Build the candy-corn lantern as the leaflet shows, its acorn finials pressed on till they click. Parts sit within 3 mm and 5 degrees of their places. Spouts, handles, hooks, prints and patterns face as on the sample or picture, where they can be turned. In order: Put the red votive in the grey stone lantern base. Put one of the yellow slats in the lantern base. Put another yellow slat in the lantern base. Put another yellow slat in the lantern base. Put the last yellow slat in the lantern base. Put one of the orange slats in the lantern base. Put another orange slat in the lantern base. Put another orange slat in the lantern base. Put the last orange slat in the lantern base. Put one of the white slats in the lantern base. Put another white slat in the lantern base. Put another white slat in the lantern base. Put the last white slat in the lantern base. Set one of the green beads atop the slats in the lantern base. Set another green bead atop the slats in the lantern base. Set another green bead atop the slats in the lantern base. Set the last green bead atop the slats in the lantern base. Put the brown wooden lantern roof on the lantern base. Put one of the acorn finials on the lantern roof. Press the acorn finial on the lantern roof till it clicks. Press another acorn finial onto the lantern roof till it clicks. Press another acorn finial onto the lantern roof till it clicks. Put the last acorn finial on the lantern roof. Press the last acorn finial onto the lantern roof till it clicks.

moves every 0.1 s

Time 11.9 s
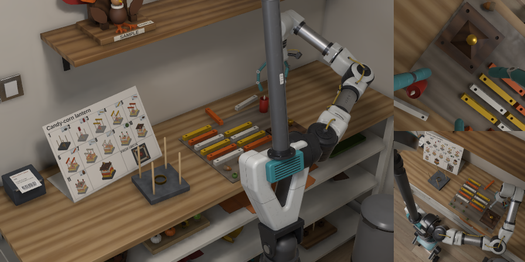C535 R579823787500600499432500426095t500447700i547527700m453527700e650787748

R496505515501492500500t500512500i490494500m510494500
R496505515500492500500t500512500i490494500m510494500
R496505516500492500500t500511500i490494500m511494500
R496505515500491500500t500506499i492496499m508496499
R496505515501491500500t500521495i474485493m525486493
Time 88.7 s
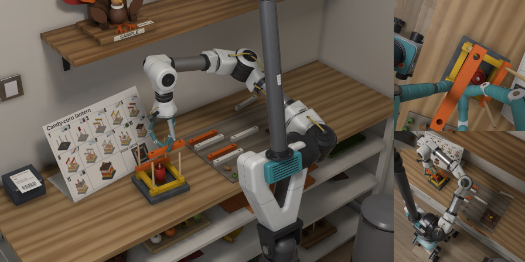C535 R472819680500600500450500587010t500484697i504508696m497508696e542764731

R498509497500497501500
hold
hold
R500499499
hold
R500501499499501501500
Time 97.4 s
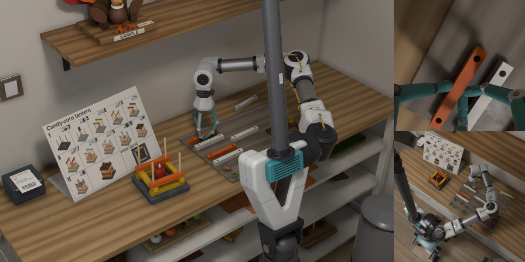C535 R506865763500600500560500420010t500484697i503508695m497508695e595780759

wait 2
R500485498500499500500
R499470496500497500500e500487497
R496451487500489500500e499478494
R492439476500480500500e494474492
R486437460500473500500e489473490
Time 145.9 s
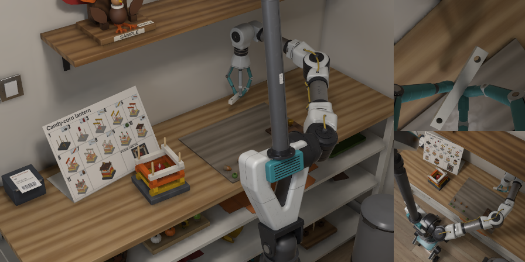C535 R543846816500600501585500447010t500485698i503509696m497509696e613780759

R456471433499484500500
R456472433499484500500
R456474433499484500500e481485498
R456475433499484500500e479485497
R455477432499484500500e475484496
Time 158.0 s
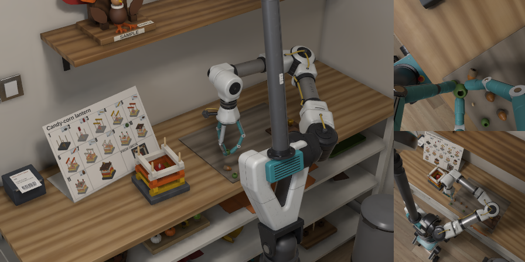C535 R525838704501600500545500590017t500487699i514508699m487508699e596775758

R423465489e434480483
R421469490e434483479
R420473489e436487476
R419476489e437487471
R417479489
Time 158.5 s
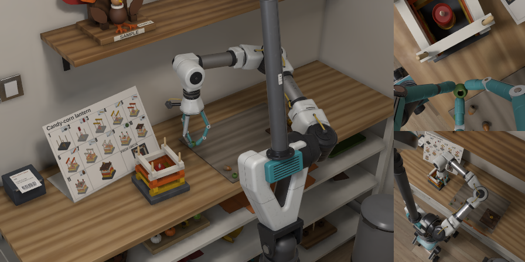C535 R496828700501600500544500590017t500487699i514508699m487508699e568767749

R417483489
R416487490
R417489491
R423491491
R431493491
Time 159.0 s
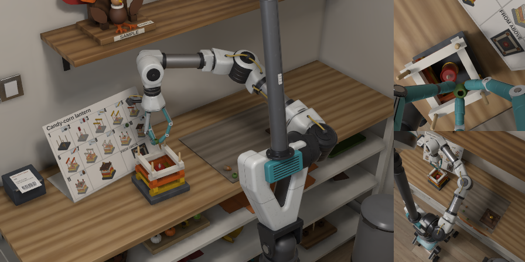C535 R459822696501600500545500590017t500487699i514508699m487508699e542765731

R445496493
R459498495
R476498497
hold
Ri487494495m512494496
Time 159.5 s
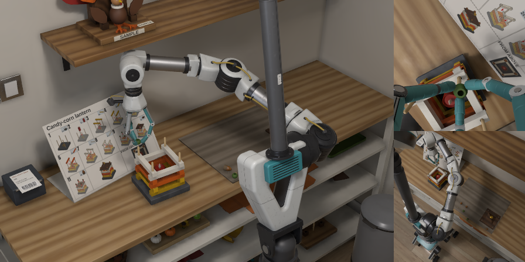C535 R446821695501600500545500590017t500487699i514508699m487508699e530767718

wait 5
R501500499
hold
hold
R501499499
hold
hold
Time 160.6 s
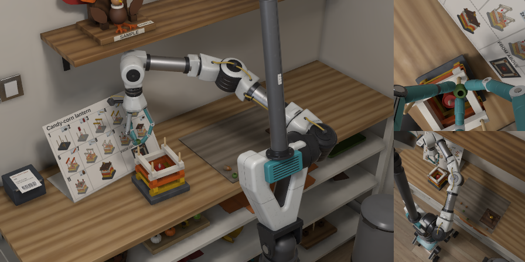C535 R446821695500600500545500590017t500487699i513508699m486509699e530767718

R501503497
R501507497
R501510497
R501511498
R500517498
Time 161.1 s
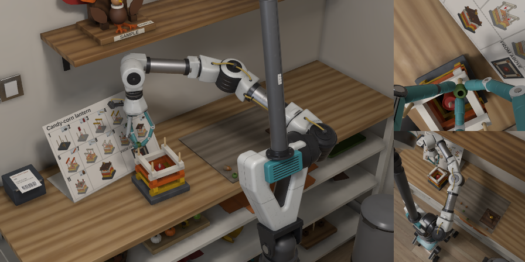C535 R446825694500600500545500589017t500487699i513508699m486509699e530768719

R500523498
R500525499
R500522499t500505498i490495496m509495497
R501514499t500502499i497498499m503498499
R501507499t500499500i501500500m499500500
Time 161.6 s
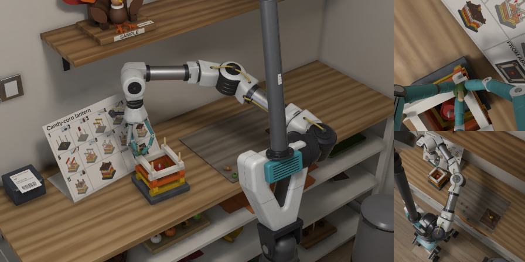C535 R446833694500600500545500590017t500487699i513508699m486508699e530772721

Rt500499500i501501500m499501500
Rt500498500i501501500m499501500
Rt500498500i502501500m498501500
Rt500494500i504502500m496502500
Ri503502500
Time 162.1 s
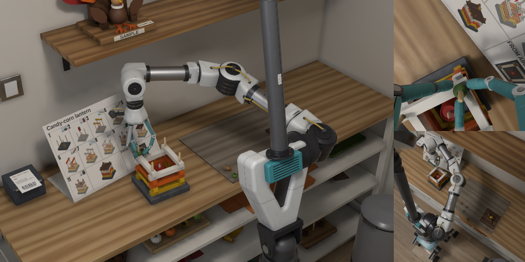C535 R446834694500600500545500590027t500481699i517510700m482511699e530772722

Rt500496500i502501500m499501500
hold
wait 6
R501486497506500504500
R503472496511500507500
R506458495514499509500
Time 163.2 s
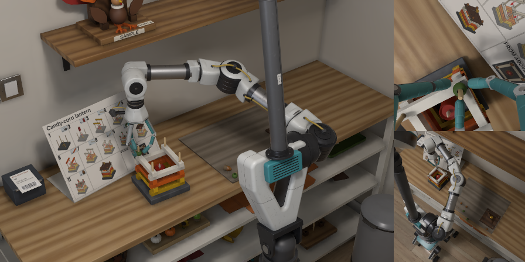C535 R446830694497600505545497589030t500479699i518511700m482511699e531769721

R512454495513499508500
R527462498508497505500e527469509
R545474502503496501500
R563487505499494499500
R574497506498493497500
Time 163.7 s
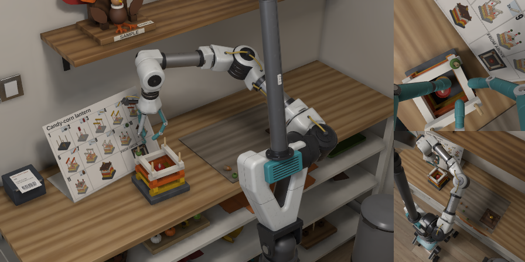C535 R458817695490598515541490591030t500479699i518511700m482511699e543757726

R579504506497493496500
R581510506497493496500
R580517506496493495500
R579522506496492495500e555518538
R577528505496492495500e555521535
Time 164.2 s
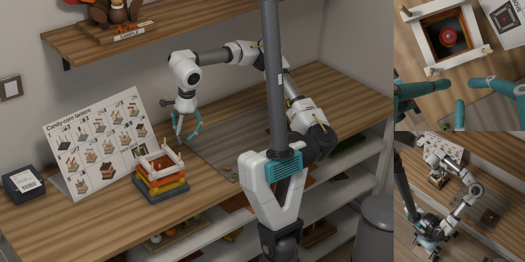C535 R490822698492599510531493595030t500479699i518511700m482511699e565760744

R574533505496492496500e555525532
R572538504496493496500e555529529
R569542504496493496500e554533526
R566546504496493496500e555535523
R562550504496493496500
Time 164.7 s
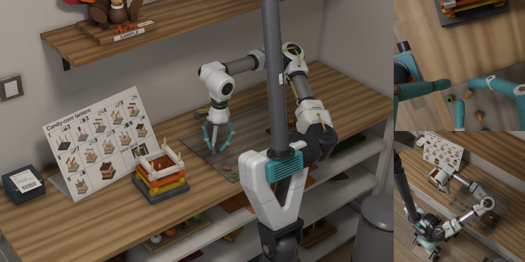C535 R517835700495600505522496598030t500479699i518511700m482511699e588771756

R551551503497493496500
R539549501497494497500
R524542500498495497500
R513533499498496498500
R506520499
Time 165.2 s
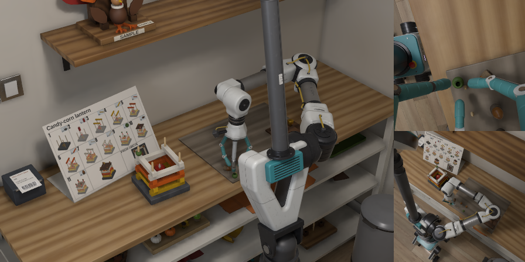C535 R535856701499600500512500599030t500479699i518511700m482511699e600784761

hold
hold
hold
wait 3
R499499499
R498499499
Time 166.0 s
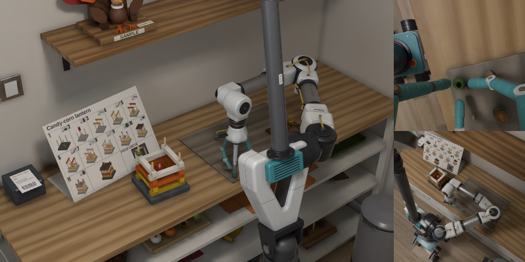C535 R536859701500600500511500599030t500479699i518511700m482511699e601786761

hold
hold
hold
R500506498
R500512498
R500517497e501508501
